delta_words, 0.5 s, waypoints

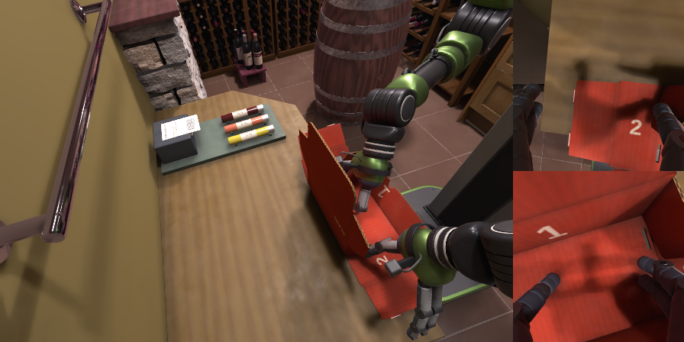R 150 568 347, -35 94 1, -7 -4 100, 91, tips 0 -54 145, 12 53 147, -12 54 146. L 188 538 121, -26 95 -19, -30 10 95, 126, tips 0 74 146, 12 -74 147, -12 -74 147. Base. Camera 1410, -10 78 61, 99 12 0

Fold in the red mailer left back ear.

R right 1 down 12 away 2 tipaway 0 close 15t500499500i500500499m500491502 L left 38 down 13 away 46 tipaway 0t500503499i500500500m500500500 B500500500
